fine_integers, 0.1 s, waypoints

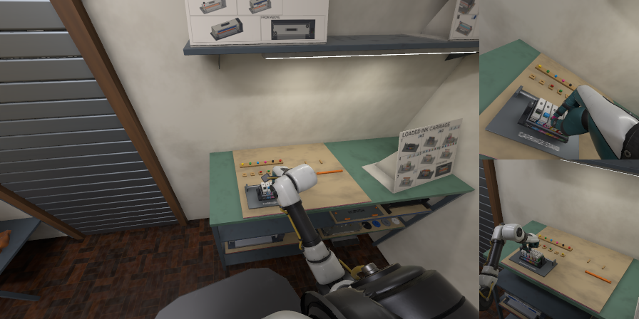R 433 -305 105, 8 6 -100, 96 -26 6, 0, tips 16 36 125, 16 52 126, 7 44 66, -10 42 59, -21 40 54. Base. Camera 75 -30 665, 69 -22 -69, -31 -95 0
43322,-30505,10471,24843,19083,1557,0,1557,3583,12546,1645,5218,12574,650,4430,6579,-964,4216,5919,-2118,4043,5392,0,0,0

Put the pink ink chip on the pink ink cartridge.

43301,-30454,10508,24838,19082,1541,0,1605,4432,12220,1665,4746,12420,655,4332,6660,-983,4152,5976,-2086,4041,5391,-3,-2,2
